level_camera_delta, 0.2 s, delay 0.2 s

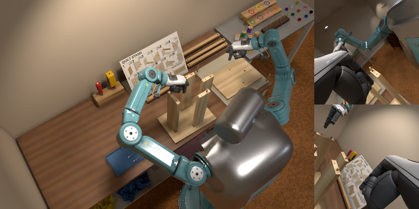R 351 1146 948, -31 95 -1, -92 -30 27, 0, tips 21 44 80, 17 47 124, 6 43 75. L 103 1155 754, 33 94 0, -91 32 -27, 0, tips 21 -44 81, 17 -48 124, 6 -43 74. Base. Camera 2397, -2 86 51, 100 2 0

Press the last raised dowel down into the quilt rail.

R505502502499502499500t500500500i499501501m500500500 L522498507500500500500t501501499i500500500m500500500 B500500500
